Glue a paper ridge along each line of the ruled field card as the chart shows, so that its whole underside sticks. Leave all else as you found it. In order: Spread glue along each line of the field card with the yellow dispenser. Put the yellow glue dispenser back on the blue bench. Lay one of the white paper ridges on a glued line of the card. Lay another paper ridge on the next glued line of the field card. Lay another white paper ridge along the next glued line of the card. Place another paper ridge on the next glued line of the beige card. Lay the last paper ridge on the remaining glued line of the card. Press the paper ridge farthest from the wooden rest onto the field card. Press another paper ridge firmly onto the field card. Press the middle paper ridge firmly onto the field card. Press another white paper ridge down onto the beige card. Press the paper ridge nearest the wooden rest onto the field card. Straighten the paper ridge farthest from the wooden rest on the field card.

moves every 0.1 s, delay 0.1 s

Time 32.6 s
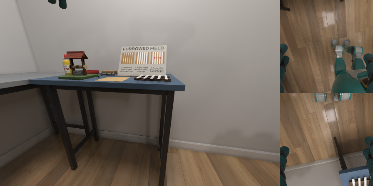C517 R534466269499600500407500537126t500425646i512574647m488574647e607422253 L468465313499600500593501463126t500575645i512426647m488426647e398431303 E522517

hold
R500498500e500503504 L500497500
R500491500e499505511 L500491499e502501507
R500483499501500500500e498501513 L500484499e504499510
R500477500e496495511 L499478500500500500500e504494509
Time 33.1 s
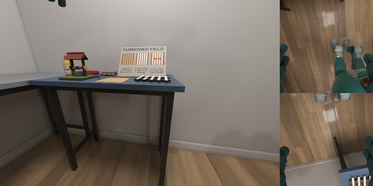C517 R532464273499600500407499537126t500425646i512574647m488574647e604426260 L465463317499600501593501463126t500575645i512426647m488426647e397433311 E522517

R499474499e495491509 L499473499501500500500e505490508
R499475499e495488506 L500474499e505488506
R500478500500500499500e496487503 L500478500500500500500e504487504
R501482500e498487502 L500482500e502488502
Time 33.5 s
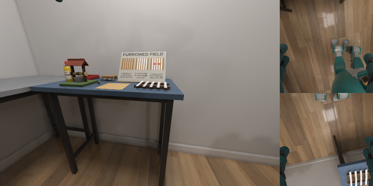C517 R531459270500600500407500538126t500425646i512574647m488574647e602425259 L465458314500600502593501463126t500575645i512426647m488426647e399433310 E522517

R500481500e498486500 L500481500e502486502
R500481500e498486500 L500480500e502486502
R500481500e498486499 L500481500e503487502
R500483501e498488499 L500484501e502487501
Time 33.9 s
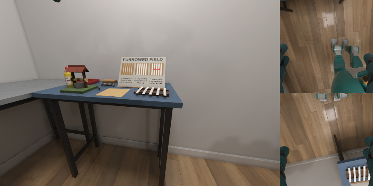C517 R533459267500600500407500538126t500425646i512574647m488574647e603428256 L467458311500600502593501463126t500575645i512426647m488426647e402435308 E522517

R500488501e499491499 L501489501499500500500e499486498
R501496502499500501500e500499501 L501497502e498490497
Re501505502 Le498498499
hold
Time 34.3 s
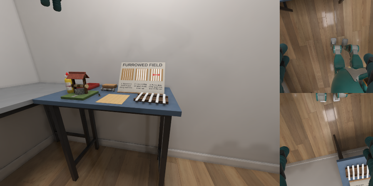C518 R531467267499600499407500537126t500425646i512574647m488574647e601437256 L465466311499600500593501463126t500575645i512426647m488426647e399442307 E522517

L500498500500500500500
hold
hold
B504503506
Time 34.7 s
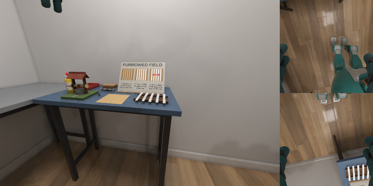C518 R531466267499600499407499537126t500425646i512574647m488574647e601437257 L465466311499600500593501463126t500575645i512426647m488426647e400442307 E522517

R500500500 B511508519
B521515535
B529522549
B536527559
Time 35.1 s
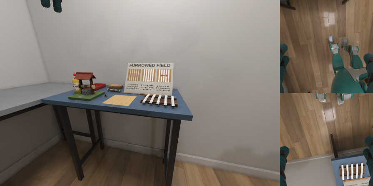C517 R527465267499600500406499534126t500425646i512574647m488574647e597436258 L460464309499600501594501466126t500575645i512426647m488426647e394441303 E522517

B540531566
B541533571
B540533571
B539530566
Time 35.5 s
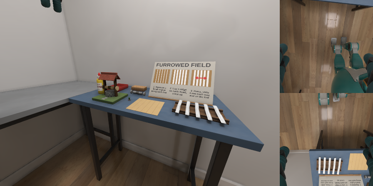C518 R522469279499600499404500529126t500425646i512574647m488574647e595439269 L452468316499600500596501472126t500575645i512426647m488426647e391444306 E522517

B535527559
B528522548
B520516536
B511508520
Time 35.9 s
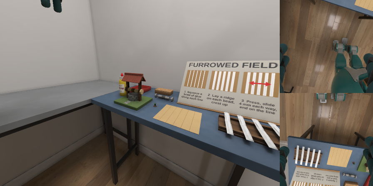C517 R529466271499600499406500535126t500425646i512574647m488574647e598437261 L461465314500600500594500465126t500575645i512426647m488426647e396442307 E522517

hold
hold
L501499498
hold
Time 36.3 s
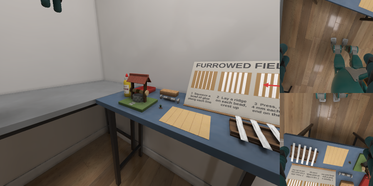C517 R527466267499600500407499537126t500425646i512574647m488574647e596437256 L460465310499600500593501463126t500575645i512426647m488426647e394441306 E522517

hold
hold
hold
E499500
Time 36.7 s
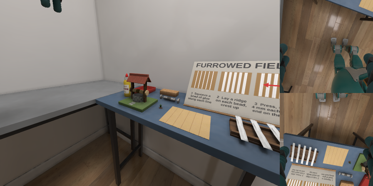C517 R527466267499600499407499537126t500425646i512574647m488574647e596437256 L460465311499600500593501463126t500575645i512426647m488426647e394441306 E522517

E484504
E456512
E426520
E408525
